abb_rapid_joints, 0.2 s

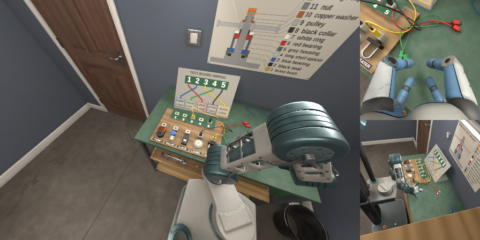R joints -34 118 11 138 -41 41 42, 395 -76 78, 47 31 -83, -10 -91 -40, 50, tips 0 -35 157, 34 0 158, 0 35 158, -35 0 158. Torso joints 561. Base. Head 20 52. Camera 11 188 706, 58 21 -79, 33 -94 0
MoveAbsJ [-33.8,117.8,10.7,137.7,-41.0,40.9,42.4], vmax, fine, tool0;
g_MoveTo 50.3;
Set_thumb [0.0,-34.8,157.3];
Set_index [34.3,0.0,157.8];
Set_middle [0.0,34.6,157.7];
Set_ring [-34.7,0.0,157.6];
Set_torso [561.4];
Set_base [0.0,0.0,0.0];
Set_head [19.5,52.1];

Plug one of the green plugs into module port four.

MoveAbsJ [-36.1,113.9,10.8,137.1,-40.5,42.5,40.9], vmax, fine, tool0;
g_MoveTo 50.7;
Set_index [34.4,0.0,157.7];
Set_middle [0.0,34.4,157.7];
Set_ring [-34.3,0.0,157.5];
